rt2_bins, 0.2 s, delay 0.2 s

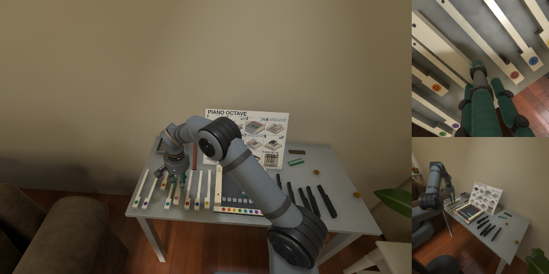R 504 333 69, 0 1 -100, 1 -100 -1, 33. Base. Camera 24 176 799, 74 6 -67, 8 -100 0

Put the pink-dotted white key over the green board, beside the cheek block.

0 130 95 136 128 128 128 205 128 128 128
